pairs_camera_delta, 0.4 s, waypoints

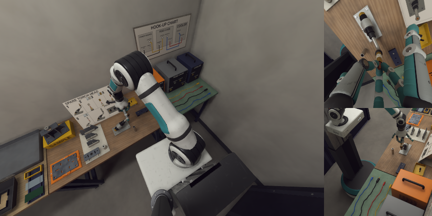R -304 19 913, 0 56 83, 77 -53 35, 4, tips 0 -8 146, 98 -32 141, 11 6 147, -1 8 146, -90 -29 145. Base. Camera 1006, 0 -56 -83

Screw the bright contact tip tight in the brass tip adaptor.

position x=-3 y=-2 z=+0 rotation rx=+0.3 ry=+13.7 rz=+21.4 grip=+15 thumb thumb_x=+1 thumb_y=+25 thumb_z=-19 index index_x=+2 index_y=+0 index_z=-1 middle middle_x=-23 middle_y=-18 middle_z=-21 ring ring_x=+11 ring_y=-24 ring_z=-19 little little_x=+0 little_y=+0 little_z=-1 | base forward=+0 left=+0 turn_left=+0.0
